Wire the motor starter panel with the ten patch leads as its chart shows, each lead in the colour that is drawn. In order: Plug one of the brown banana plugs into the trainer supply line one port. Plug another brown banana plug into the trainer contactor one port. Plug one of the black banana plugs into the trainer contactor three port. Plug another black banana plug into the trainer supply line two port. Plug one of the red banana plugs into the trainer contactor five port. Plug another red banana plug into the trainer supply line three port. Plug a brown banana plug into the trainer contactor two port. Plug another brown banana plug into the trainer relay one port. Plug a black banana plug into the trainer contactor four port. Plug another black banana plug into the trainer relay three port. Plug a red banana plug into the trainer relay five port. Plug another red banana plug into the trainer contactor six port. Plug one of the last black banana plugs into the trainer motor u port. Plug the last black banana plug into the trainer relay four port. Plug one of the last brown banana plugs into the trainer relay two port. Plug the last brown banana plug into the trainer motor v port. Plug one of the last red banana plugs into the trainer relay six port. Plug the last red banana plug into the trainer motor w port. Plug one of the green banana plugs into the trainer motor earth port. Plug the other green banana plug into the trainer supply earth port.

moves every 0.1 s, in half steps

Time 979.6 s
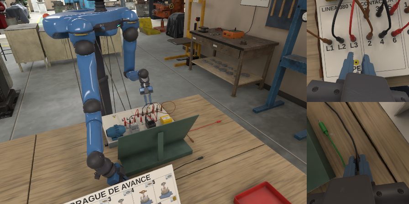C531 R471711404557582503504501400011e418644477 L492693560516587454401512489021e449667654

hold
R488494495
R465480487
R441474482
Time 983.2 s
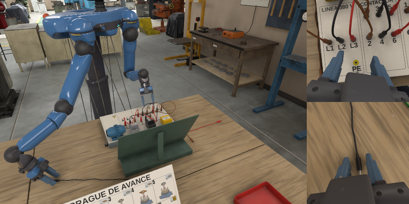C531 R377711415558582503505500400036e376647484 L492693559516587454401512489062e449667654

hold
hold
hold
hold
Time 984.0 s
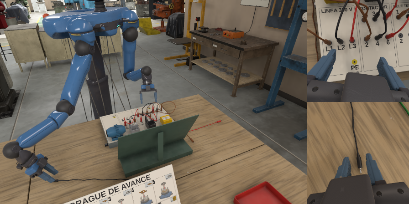C531 R376705415550586505506502400036e378649485 L493686559504587450401498489094e449669647

R518506499508494556500 L544410487481510520500
R518510497503494562500 L566410483479512506500
R517504495499496563500 L584424474480512495500
R515494496495498562500 L596442464485508490500
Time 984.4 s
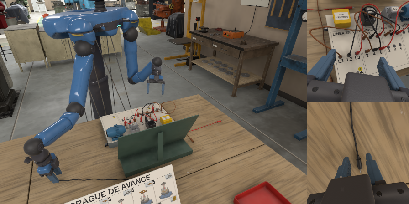C531 R380707414507599509507509401036e391654487 L506667555493578438401490499094e461671630

R516488497493498562500 L602460456490504488500
R517486501493498562500 L604474449495502489500
R518486505493496562500 L607486444499500490500
R519484509495496562500 L604496443502498491500
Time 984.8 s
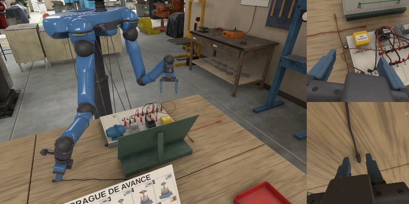C531 R384704415460592503505506400036e404657492 L529660544497575434400497502094e481668617

R517478510494496558500 L596502443503498495500
R515474508490494553500 L585506448505498496500
R510484505490494545500 L567506458506498498500
R502498501491494534500 L549506469506498498500
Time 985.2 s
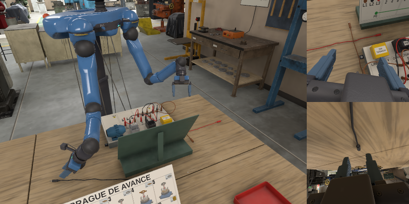C531 R388699416427568496507502400036e412659496 L549661533498578437400499502094e495661607

R498504501493496521500 L532506480
hold
L499500498
hold
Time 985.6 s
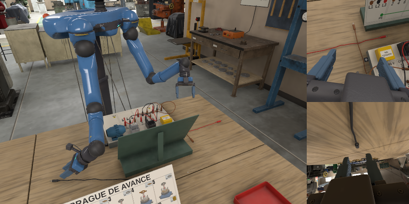C531 R388700416421561492509499400036e413660498 L553662530499579438400500501094e498659605

hold
R500500500
L501500502
R500502500 L501500504
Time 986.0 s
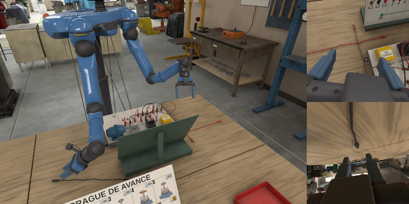C531 R388700416421561493509500400036e413660498 L553662530500578438400500501094e498659605

hold
hold
R498500501
R489506499
R479514498500504500500
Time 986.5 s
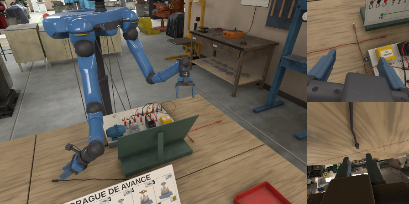C531 R387701416421561493509500400036e413660498 L553662531500578438400500501094e498659605

R466524497500506500500
R457530496502506499500
R455530496
R460524497500502500500
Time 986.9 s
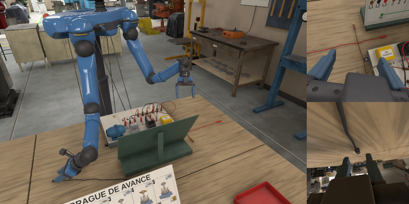C531 R378707415421562496505500400036e410659495 L553662530500579438400500501094e498659605

R471518500
R483510499
R492508500
R498506499
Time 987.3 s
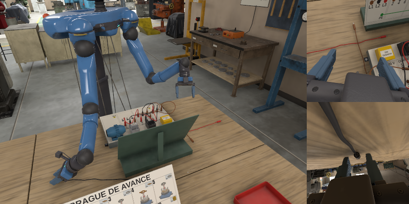C531 R373710415421561497504500400036e408659494 L553662530500578438400500501094e498659605

R500506500
hold
hold
R500500500
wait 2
R502500501500500500464
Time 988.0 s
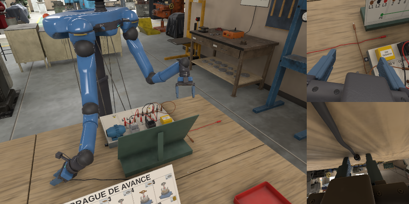C531 R373711415421561497504500400036e409658494 L553662530500578438400500501094e498659605

R502500501500502500500
hold
hold
hold
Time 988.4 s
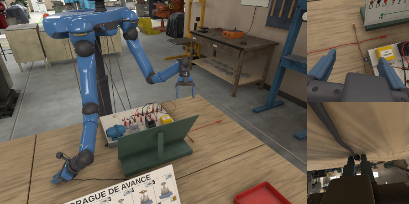C531 R374711415421561497504500400012e409658494 L553662530500579438400500501094e498659605

hold
hold
R502496499
R513470496499502496500
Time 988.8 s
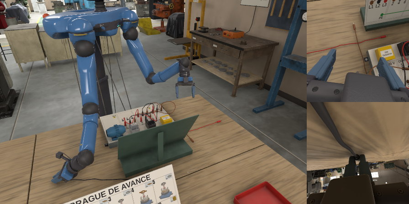C531 R374710415421562498503500400011e409658494 L553662530500579438400500501094e498659605

R530446487495506491500
R561452468493518477500
R592468450491530463500
R610472447490536457500
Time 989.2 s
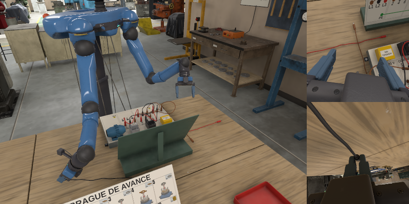C531 R390701407436576505486495401011e412651484 L553662531500578438400500501094e498659605

R616472454490538457500
R619466464490540457500
R619458474490540457500
R622452481492540457500
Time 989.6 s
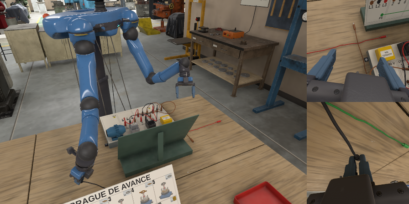C531 R417693399466593513456496410011e418637470 L553662530500579438400500501094e498659605

R621448486492540459500
R619446488493540460500
R618444491495538460500
R615438496495536460500
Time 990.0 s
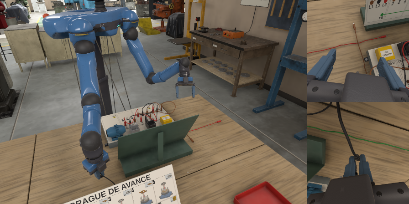C531 R443680397499599513433509427011e422629466 L553662530500579438400500501094e498659605

R615434502497534459500
R612430513498532459500
R608426521498530459500
R602424529501526460500
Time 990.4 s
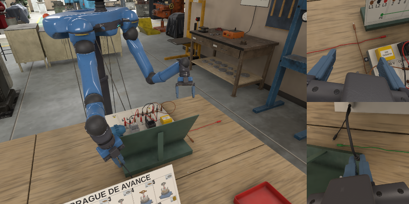C531 R468664400531595508423530444011e425630468 L553662530500579438400500501094e498659605

R598422538505522461500
R591420547508518462500
R585418557508516464500
R579420565509512466500
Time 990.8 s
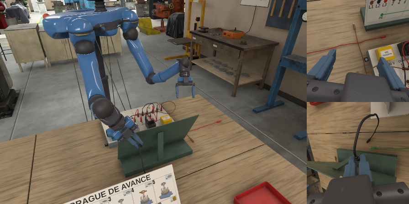C531 R487646411556583506427553456011e428635472 L553662530500579438400500501094e498659605

R574420570510508470500
R570422577513506473500
R568424582514504475500
R562428586514502477500
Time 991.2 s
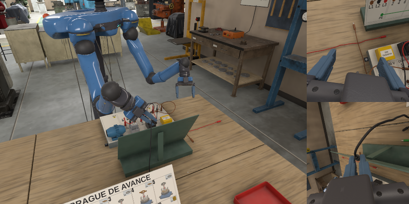C531 R503629428571570510437569464011e433638477 L553662530500579438400500501094e498659605

R559430589517500479500
R556430592517498480500
R554432595516498483500
R553434597517496487500
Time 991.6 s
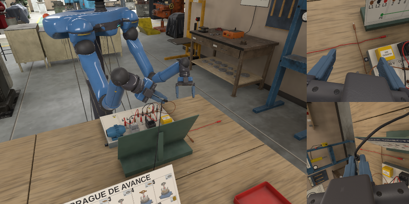C531 R515614449579558519448581473011e439640482 L553662530500579438400500501094e498659605

R554436599519494488500
R552438600520494490500
R551438598519494493500
R551438598519494493500
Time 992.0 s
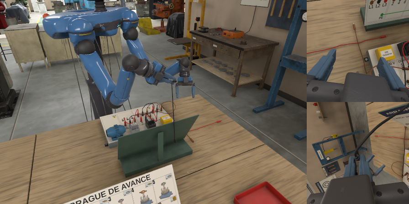C531 R527600471582549530454587483011e448638486 L553662530500579438400500501094e498659605

R549440598519494494500
R549440598518492497500
R550438600518492499500
R549440598518494499500
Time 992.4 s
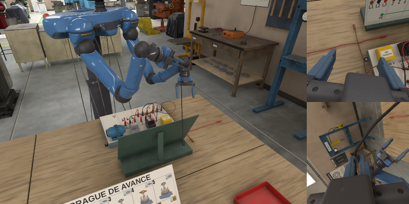C531 R539587493581542541456590494011e459632492 L553662530500579438400500501094e498659605

R549440596518494499500
R547440597517494501500
R543444590515496502500
R524466555509498502500
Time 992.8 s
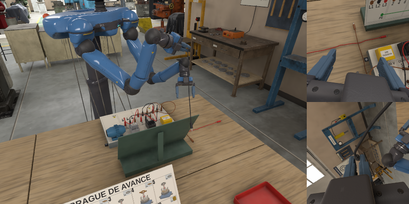C531 R549575513579538549455589503011e471625501 L553662531500579438400500501094e498659605

R505488517
R498498499
hold
hold
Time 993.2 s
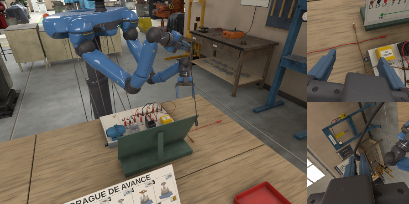C531 R549574513579538549455589503011e472624502 L553662530500579438400500501094e498659605

hold
hold
hold
R513482530504498501500
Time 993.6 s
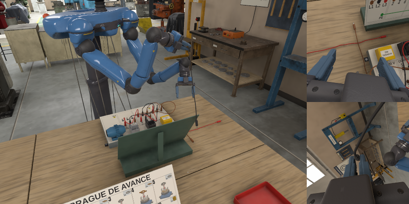C531 R549574514578538549455589504011e472624502 L553662531500578438400500501094e498659605

R524464555509498502500
R525462559509498504500
R521470550509498502500
R511482530
